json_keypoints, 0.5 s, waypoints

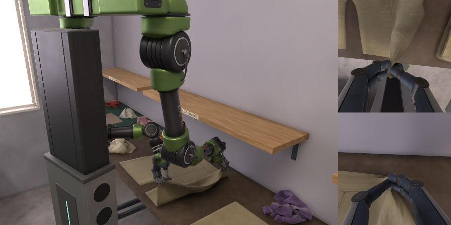R 630 -171 857, 59 -23 -78, -21 -97 12, 0, tips 0 -12 143, 12 -5 144, -12 1 146. L 235 -65 920, 0 0 -100, -26 -97 0, 0, tips 0 -2 142, 12 -16 145, -12 -17 145. Base. Camera -528 -746 1607, 72 61 -33, 64 -77 0
{"right": {"points": [559.0, -144.2, 950.6, 631.7, -161.7, 856.2, 627.5, -181.1, 858.7], "thumb": [0.0, -12.5, 143.3], "index": [11.5, -5.4, 144.2], "middle": [-11.5, 0.9, 145.7]}, "left": {"points": [234.3, -64.2, 1039.7, 232.1, -74.3, 919.7, 237.3, -54.9, 919.7], "thumb": [0.0, -1.9, 141.8], "index": [11.5, -16.2, 145.2], "middle": [-11.5, -16.6, 145.1]}, "base": [0.0, 0.0, 0.000]}

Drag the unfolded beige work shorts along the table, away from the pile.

{"right": {"points": [558.0, -132.0, 959.0, 636.0, -151.0, 869.3, 631.5, -170.4, 871.7], "thumb": [0.0, -7.6, 141.5], "index": [11.5, -8.8, 142.3], "middle": [-11.5, -5.9, 142.6]}, "left": {"points": [247.1, -26.4, 1076.9, 244.8, -35.8, 956.9, 250.0, -16.5, 957.0], "thumb": [0.0, -16.5, 132.1], "index": [11.5, -0.6, 139.0], "middle": [-11.5, -3.4, 139.9]}, "base": [0.2, 0.0, 0.000]}
